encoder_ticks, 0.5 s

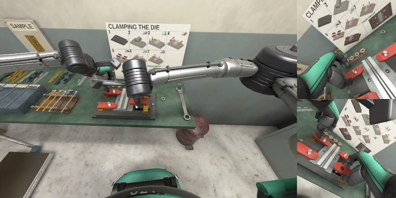R joints 97 27 -89 125 53 -99 102, 412 4 103, 0 1 -100, 99 -12 0, 24, tips 16 27 124, 24 67 125, 7 67 125, -10 43 55, -22 42 51. L joints 113 54 -106 119 61 -66 67, 516 144 101, 0 2 -100, -100 9 1, 42, tips 15 -18 124, 24 -75 125, 6 -75 125, -10 -40 66, -21 -39 59. Torso joints 231. Base. Camera 143 -7 428, 64 -7 -76, -9 -100 1
3152,2359,1034,3476,2656,918,3204,24,16,27,124,24,67,125,7,67,125,-10,43,55,-22,42,51,3329,2664,840,3399,2743,1301,2812,42,15,-18,124,24,-75,125,6,-75,125,-10,-40,66,-21,-39,59,231,0,0,2048

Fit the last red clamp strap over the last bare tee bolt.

3140,2364,1024,3478,2638,928,3211,9,18,54,115,22,53,121,5,54,120,-10,43,56,-22,42,51,3329,2664,840,3400,2743,1300,2813,42,15,-18,124,24,-75,125,6,-75,125,-10,-40,66,-22,-39,59,231,0,0,2048
